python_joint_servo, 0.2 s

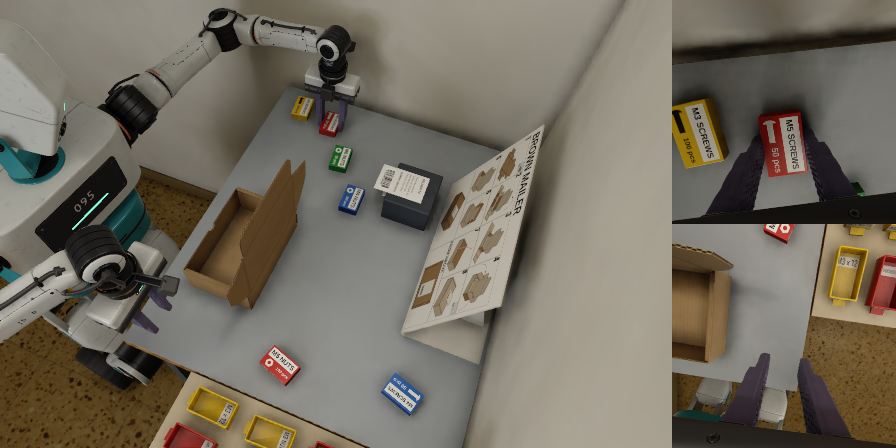R joints 129 30 -98 94 126 -98 58, 406 -107 163, -1 5 -100, 12 -99 -5, 34. L joints 140 84 -129 84 93 -102 99, 382 574 15, -1 0 -100, 99 17 -1, 45. Torso joints 208. Base. Camera 823 -247 1010, -24 47 -85, 87 49 3
right.servo_j([2.258, 0.524, -1.703, 1.636, 2.207, -1.702, 1.015])
right.gripper.move(0.034)
left.servo_j([2.446, 1.466, -2.243, 1.470, 1.631, -1.783, 1.721])
left.gripper.move(0.045)
torso.move(0.208)
base.move(0.000, 0.000, 0.000)

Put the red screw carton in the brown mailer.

left.servo_j([2.446, 1.466, -2.242, 1.470, 1.631, -1.784, 1.721])
left.gripper.move(0.042)
